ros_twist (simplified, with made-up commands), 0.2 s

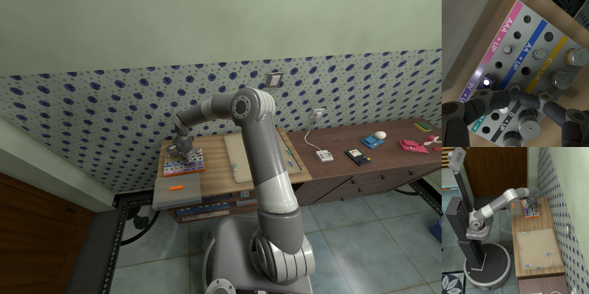R 505 421 909, -11 13 -99, 71 70 1, 12, tips 0 -19 158, 30 117 162, 0 16 161, -30 118 163. Base. Camera 16 162 1652, 62 4 -78, 7 -100 0

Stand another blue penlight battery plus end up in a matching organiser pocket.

twist: {linear: {x: 0.000, y: 0.000, z: 0.000}, angular: {x: 0.00, y: 0.00, z: 0.00}}
gripper: {position: 0.012}
thumb: {thumb_x: 0.000, thumb_y: 0.008, thumb_z: 0.000}
index: {index_x: 0.000, index_y: 0.021, index_z: -0.016}
middle: {middle_x: 0.000, middle_y: -0.005, middle_z: 0.000}
ring: {ring_x: 0.000, ring_y: 0.020, ring_z: -0.015}
cmd_vel: {linear: {x: 0.000, y: 0.000}, angular: {z: 0.00}}
